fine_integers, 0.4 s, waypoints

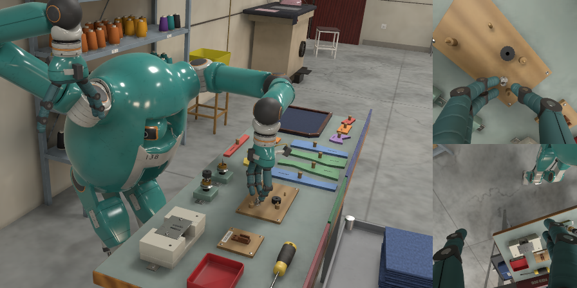R 285 -419 1126, 0 0 -100, 0 100 0, 126, tips 0 -75 146, 12 74 147, -12 74 147. L 554 -27 896, 1 -1 -100, 86 -50 1, 19, tips 0 19 145, 12 -17 146, -12 -17 147. Base. Camera 1158 -962 1495, -58 71 -39, 76 65 6
28514,-41924,112638,-9,-31412,-3,12610,0,-7488,14559,1151,7363,14674,-1151,7362,14674,55429,-2705,89557,27173,15586,54,1899,0,1885,14528,1151,-1733,14645,-1152,-1715,14677,0,0,0

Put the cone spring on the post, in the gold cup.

28509,-41918,112641,-9,-31410,-4,12610,0,-7487,14559,1151,7361,14675,-1152,7361,14675,55391,-2717,87864,27133,15645,53,1987,0,1898,14567,1151,-1785,14675,-1152,-1773,14695,-5,13,0
